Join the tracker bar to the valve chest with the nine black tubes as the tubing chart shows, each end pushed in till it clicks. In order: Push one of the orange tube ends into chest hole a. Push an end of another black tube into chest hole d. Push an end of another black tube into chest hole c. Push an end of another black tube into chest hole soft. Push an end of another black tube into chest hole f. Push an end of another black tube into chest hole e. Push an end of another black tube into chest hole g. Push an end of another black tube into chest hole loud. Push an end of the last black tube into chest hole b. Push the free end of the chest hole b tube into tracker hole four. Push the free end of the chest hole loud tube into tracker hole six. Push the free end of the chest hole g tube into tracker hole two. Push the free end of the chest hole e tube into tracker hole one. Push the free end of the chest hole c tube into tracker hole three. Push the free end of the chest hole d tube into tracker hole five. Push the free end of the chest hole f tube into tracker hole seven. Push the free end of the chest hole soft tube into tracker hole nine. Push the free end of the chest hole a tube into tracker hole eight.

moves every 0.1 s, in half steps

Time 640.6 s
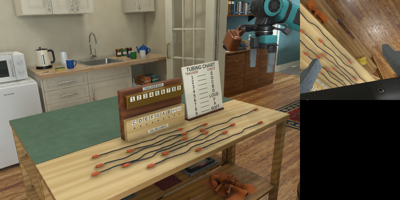C518 R606553504500600500515500401110

R502498500
E507510
E524535
E547570
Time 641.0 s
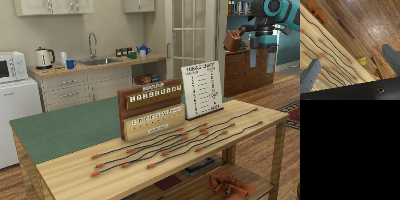C518 R606553504500600500515500401110

E569601
E581619
E579616
E563593
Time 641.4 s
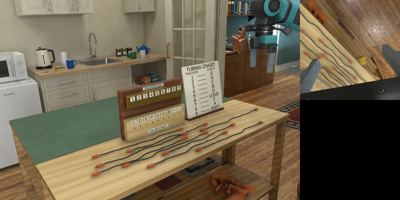C518 R606553504500600500515500401110

hold
hold
hold
hold
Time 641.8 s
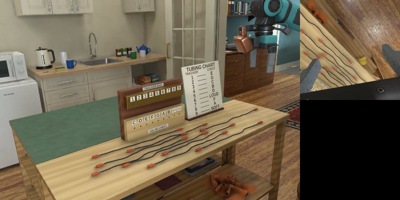C518 R606553504500600500515500401110

hold
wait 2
R490502501501506506460
R476506496504514511460
R454514493509526520460
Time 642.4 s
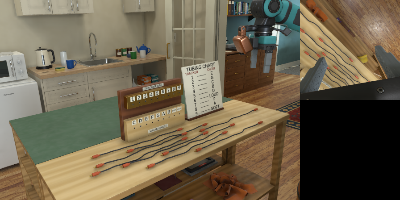C518 R604553504497600501511501401076

R439520488511536528460
R425526487513542533460
R418528487515546537478
R414528486517550540500
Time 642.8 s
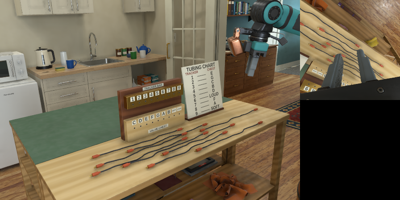C518 R593557502482598511488508401026

R410530486518552541500
R411528486517552542500
R412528486516550541500
R412528489517550541500
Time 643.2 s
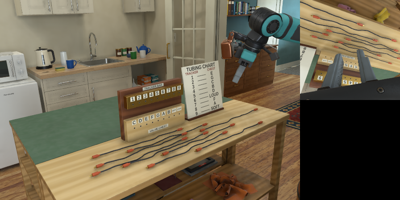C518 R579562499468591526459511409026

R413528488517550541500
R413526487518552540500
R416526487516550539500
R422524489516548537500
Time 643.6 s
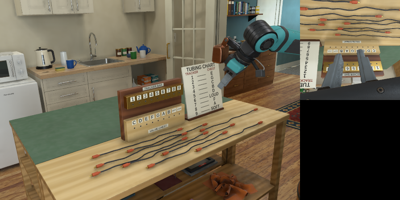C518 R565567497460580544434508425026

R430522490515544534500
R444516493512536530500
R459512494509526522500
R474506499507516514500
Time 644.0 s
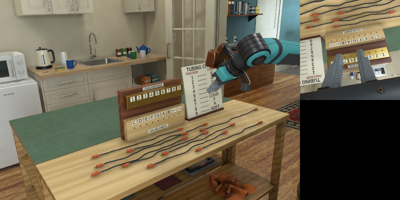C518 R557570496458571556421502438026

R486500502504510508500
hold
hold
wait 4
R504496505
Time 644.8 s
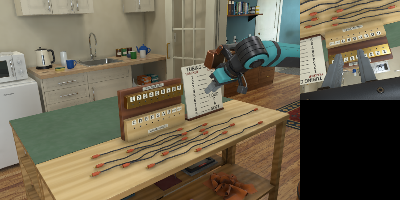C518 R555570496458569559419500442026

hold
hold
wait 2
R504496505
hold
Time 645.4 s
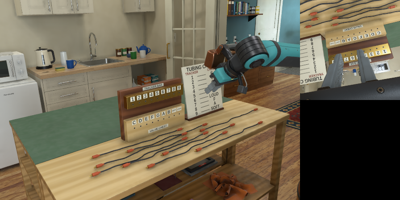C518 R555570496458569559419500442026

hold
R505498503 B501501500
R505498503
R507498505 B502501500
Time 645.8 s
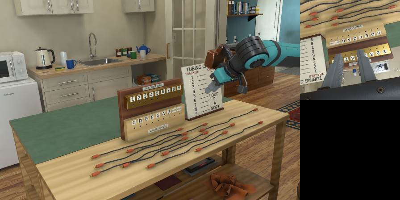C518 R555570496458569559419500442026

R507496507 B502501500
R507496507 B503501500
R507498507 B503502500
R507498507 B503502500
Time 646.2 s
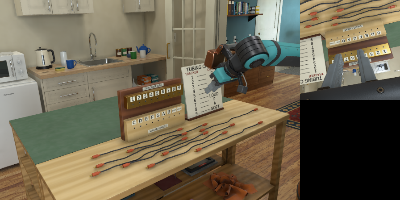C518 R555570496458569559419500442026

R510498507 B503502500
R511496508 B504502500
R512496511 B504502500
R512498511 B505503500
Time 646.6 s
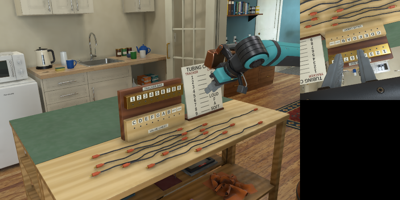C518 R555570496458569559419500442026

R514498512 B505503500
R514496512 B505503500
R515496513 B505503500
R517496514 B506503500
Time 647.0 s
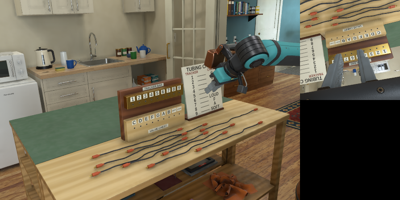C518 R555570496458569559419500442026

R516498512 B506504500
R515498513 B506504500
R518496513 B506504500
R518496516 B507504500
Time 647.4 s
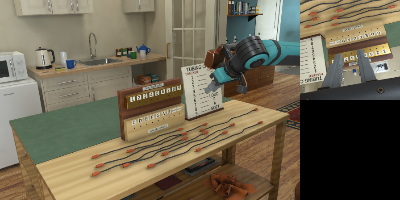C518 R555570496458569559419500442026

R520498517 B508504500
R520498517 B508504500
R520498517 B508504500
R522496518 B508505500
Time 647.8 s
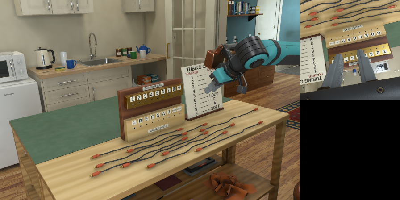C518 R555570496458569559419500442026

R522496518 B509505500
R523496519 B509505500
R523498519 B509505500
R525498520 B509506500
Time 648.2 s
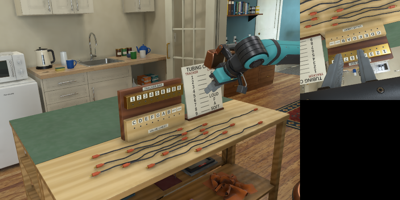C518 R554570496458569559419500442026

R526496519 B510506500
R527496521 B510506500
R527498521 B510506500
R527498521 B511506500
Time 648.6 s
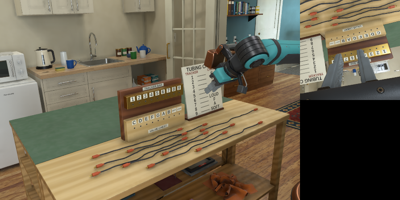C518 R555570496458569559419500442026

R528498523 B511506500
R528498523 B511506500
R530496524 B511507500
R530496524 B512507500
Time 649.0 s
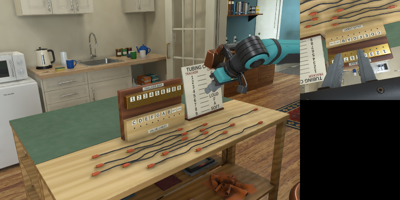C518 R555570496458569559419500442026

R530496524 B512507500
R530498524 B512507500
R531498525 B512507500
R531496525 B513507500
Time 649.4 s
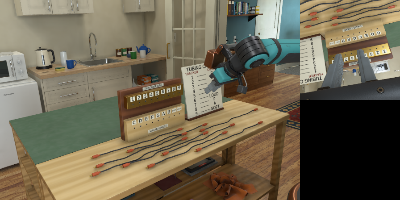C518 R555570496458569559419500442026

R533498526 B513508500
R533498526 B513508500
R534498524 B513508500
R535496527 B514508500
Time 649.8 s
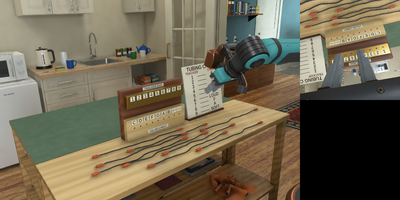C518 R555570496458569559419500442026

R533498529 B514508500
R535498527 B514508500
R536496528 B514508500
R536496528 B514508500
